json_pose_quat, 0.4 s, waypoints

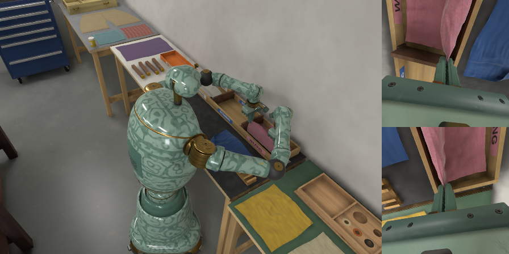R 570 -244 115, 8 -1 -100, 100 2 8, 2. L 570 -30 115, 8 1 -100, -100 -2 -8, 3. Base. Camera -320 -878 1155, 37 63 -68, 87 -50 1
{"right": {"position": [0.570, -0.244, 0.115], "rotation": [0.030, 0.701, 0.712, 0.024], "gripper": 0.002}, "left": {"position": [0.570, -0.030, 0.115], "rotation": [0.029, -0.715, 0.699, -0.026], "gripper": 0.003}, "base": [0.000, 0.000, 0.000]}

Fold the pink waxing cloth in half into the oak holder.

{"right": {"position": [0.611, -0.245, 0.095], "rotation": [0.055, 0.700, 0.711, 0.049], "gripper": 0.000}, "left": {"position": [0.608, -0.030, 0.096], "rotation": [0.053, -0.713, 0.697, -0.050], "gripper": 0.005}}
